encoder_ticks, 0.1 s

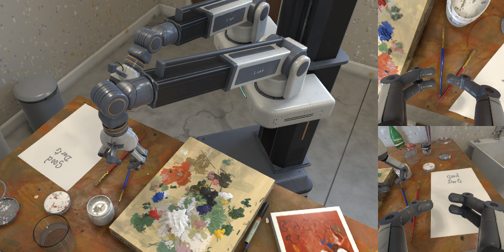R joints -35 102 121 4 -46 86, 646 257 106, 65 51 -56, 61 -79 -2, 26, tips 0 -22 129, 12 21 131, -12 21 131. L joints 25 106 230 0 -106 132, 619 432 63, 0 0 -100, 92 -40 0, 18, tips 0 18 130, 12 -17 131, -12 -17 130. Torso joints 521. Camera 586 1023 836, -16 -65 -74, -97 25 -1
1653,3208,121,2093,1526,3031,26,0,-22,129,12,21,131,-12,21,131,2328,3252,230,2044,844,3548,18,0,18,130,12,-17,131,-12,-17,130,521

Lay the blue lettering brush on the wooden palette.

1693,3279,130,2074,1322,3050,26,0,-22,129,12,21,131,-12,21,131,2328,3232,225,2043,863,3549,18,0,18,130,12,-17,131,-12,-17,131,521
